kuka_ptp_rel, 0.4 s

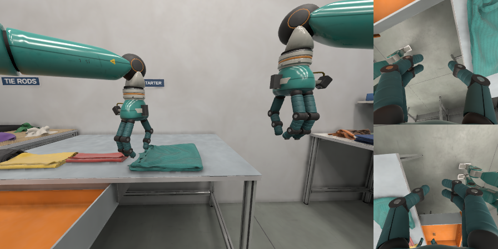R joints 78 58 -43 92 85 -109 -133, 504 -244 380, 0 1 -100, -100 -1 0, 24, tips 0 -21 146, 12 20 147, -12 20 146. L joints 89 43 -65 71 -94 93 23, 570 151 312, 0 -1 -100, 92 -38 0, 49, tips 0 34 145, 12 -32 146, -12 -33 147. Torso joints 475. Base. Head 0 9. Camera 201 0 442, 99 0 -15, 0 -100 0

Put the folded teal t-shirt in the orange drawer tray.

R: PTP_REL {A1 0.00, A2 0.03, A3 0.03, A4 0.13, A5 0.03, A6 -0.02, A7 0.10}
R: GRIP(24.4)
L: PTP_REL {A1 -0.03, A2 0.10, A3 0.03, A4 0.19, A5 0.01, A6 0.00, A7 0.08}
L: GRIP(49.2)
SET_base({forward 0.7, left -11.4, turn_left -0.07})
